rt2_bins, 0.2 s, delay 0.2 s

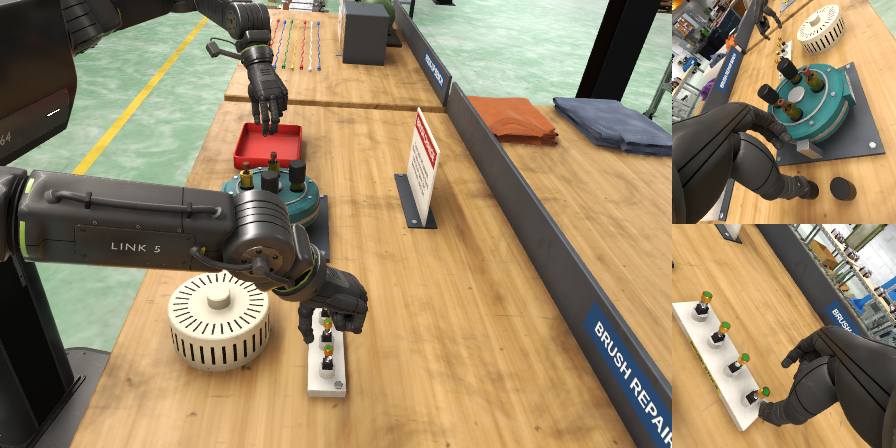R 674 -216 974, 0 0 -100, 81 58 0, 30, tips 13 10 105, 12 69 105, 5 37 62, -9 33 56, -18 33 50. L 438 245 1028, -1 1 -100, -66 75 1, 40, tips 13 -13 104, 20 -66 106, 5 -66 105, -8 -34 55, -18 -33 50. Base. Camera 732 -655 1435, -12 82 -56, 98 19 7

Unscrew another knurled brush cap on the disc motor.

0 128 128 128 128 128 128 158 128 128 128 128 128 128 128 128 128 128 128 128 128 128 128 155 96 132 128 127 73 126 128 128 128 128 128 128 128 128 128 128 128 128 128 128 128 128 128 128
